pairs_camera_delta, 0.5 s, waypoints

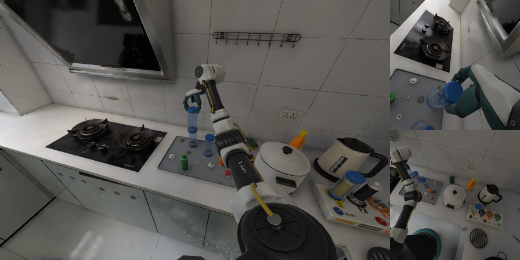R -13 -111 742, -2 81 58, -83 -34 44, 49, tips 15 15 124, 24 79 125, 6 79 125, -10 42 56, -22 42 51. Base. Head -45 34. Camera 1465, 2 -81 -58

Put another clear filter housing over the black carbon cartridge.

position x=+96 y=-57 z=-43 rotation rx=-0.1 ry=+1.7 rz=+1.3 grip=-15 thumb thumb_x=+2 thumb_y=+27 thumb_z=-6 index index_x=-2 index_y=-14 index_z=-2 middle middle_x=+0 middle_y=-13 middle_z=-3 ring ring_x=+0 ring_y=+2 ring_z=+0 little little_x=+1 little_y=-1 little_z=+0 | base forward=+0 left=+0 turn_left=+0.0 | head pan=+0.1 tilt=+0.0
